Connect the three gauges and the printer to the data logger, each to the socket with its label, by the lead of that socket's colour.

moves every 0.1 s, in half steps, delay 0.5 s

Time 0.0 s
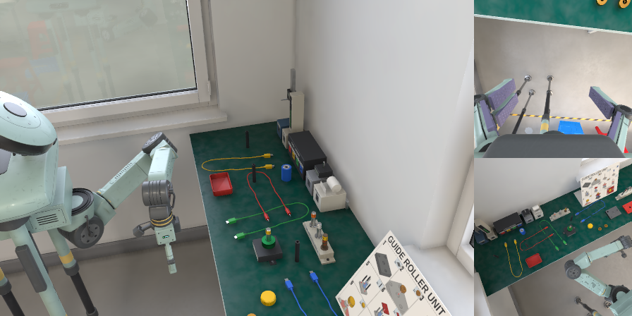C533 R433733483500600500528500404120e419692570

hold
B501501500
B503504499
B505508499
B508513498
B511517498
B514520497
B516524497
B519528496
B521531496
B523534495
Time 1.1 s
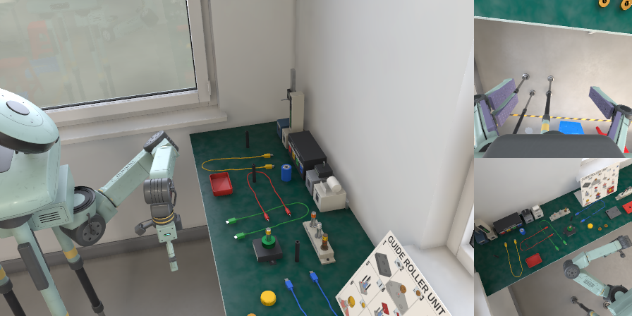C533 R434733486500600500528500404120e420692573

B525537495
B526538495
B528541495
B529542494
B530544494
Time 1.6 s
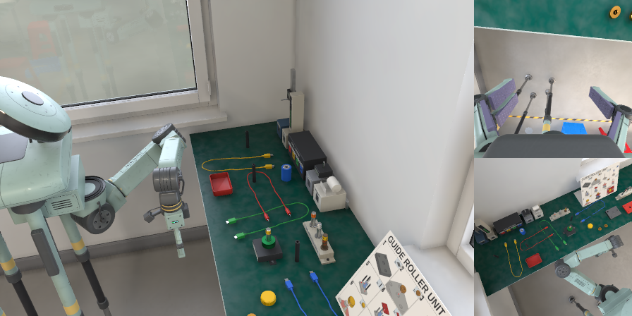C533 R439733499500600500527500404120e426692587

B530545494
B530545494
B531546493
B530545494
B530544494
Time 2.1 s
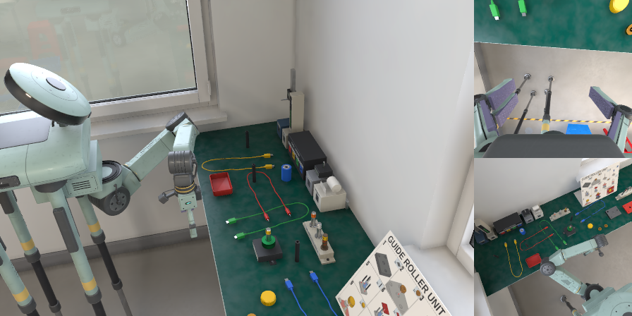C533 R447733521500600500525500403120e436692608

B530544494
B529543494
B527540495
B525537495
B524536495
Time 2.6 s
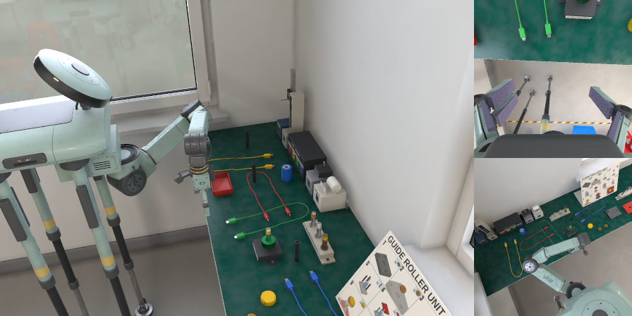C533 R456733545500600500523500403120e447692632

B522533495
B521530496
B518527497
B516524497
B513519497
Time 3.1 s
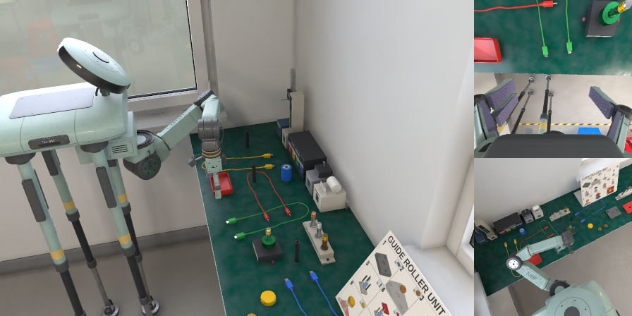C533 R465733567500600500521500402120e458692655

B511515498
B508511498
B505508499
hold
hold
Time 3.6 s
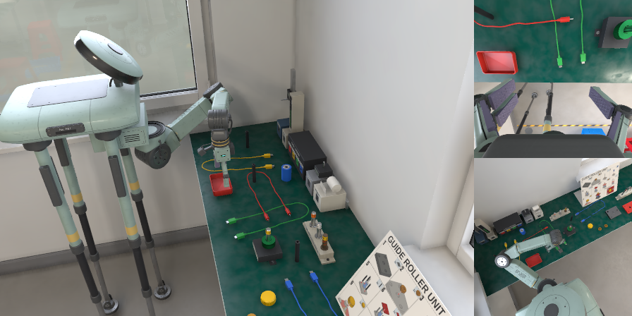C533 R472733583500600500519500402120e466692670

hold
hold
hold
hold
R499500498
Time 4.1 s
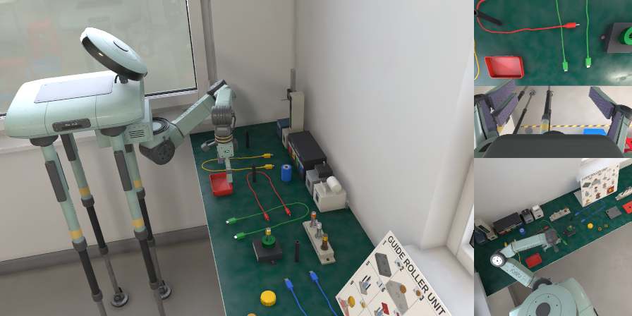C533 R474733588500600500519500402120e469692676

R496502493497498505500
R491504484493498510500
R484504473490496517500e510510493
R479504463488494524500e513508488
R474502453486492529500e517514487
R472498446482488537500e521524486
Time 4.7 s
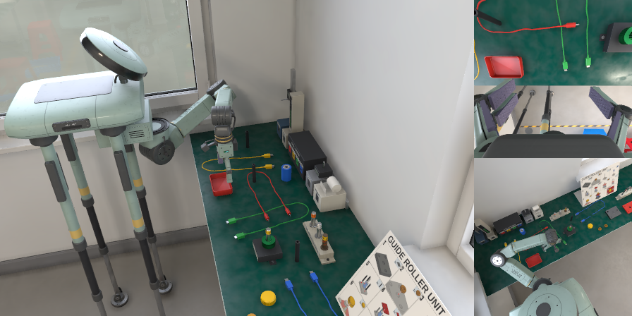C533 R474733587500600500519500402120e469692675

R469492436479486544500e523526481
R466486427479482548500e525528478
R467478416478478554500e528530473
R472468410479474563500e529536471
R481458401478470569500e531538464
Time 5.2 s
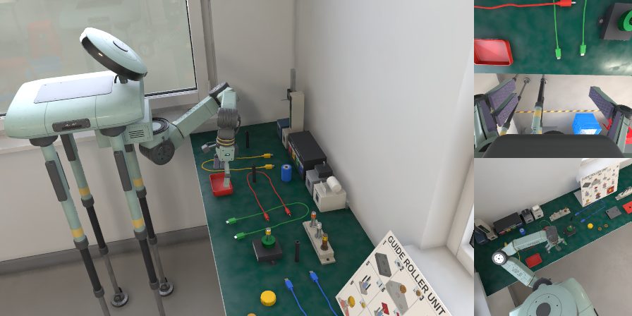C533 R470734580483598491524495403120e472695673

R494450395482466574500e532546461
R511446388486462579500e531546457
R535448384491460584500e530550454
R561454380495456589500e529556450
R585466377502452591500e526554447
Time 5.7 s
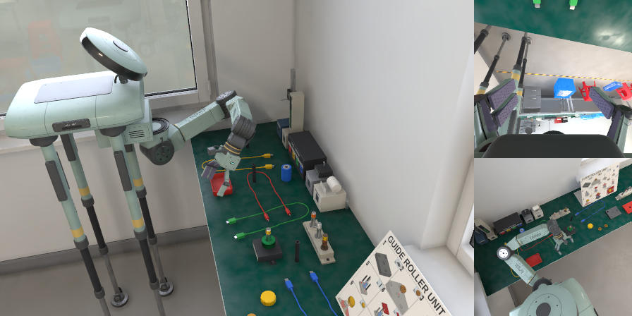C533 R462729560446578468543494410120e479702666

R610486372508448598500e524556441
R633508369515446600500
R644524374521444600500
R642526388525444599500e511526451
R635516404526446597500e509498458
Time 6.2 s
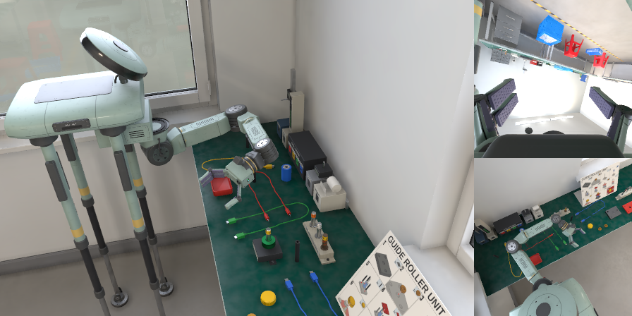C533 R467716530424523439565527429120e487713654

R616506426526450588500
R598504442525454586500e504490478
R581514456527458586500
R565532464530462587500
R547548476532464589500
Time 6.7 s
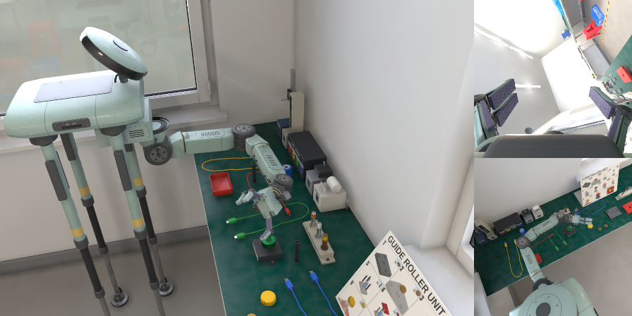C533 R500717498461481410537586466120e492726638

R525562484535466585500e501488481
R505572496537466585500e501492477
R495582506539466584500e501492475
R501578516538462581500e500482471
R508572529538456579500
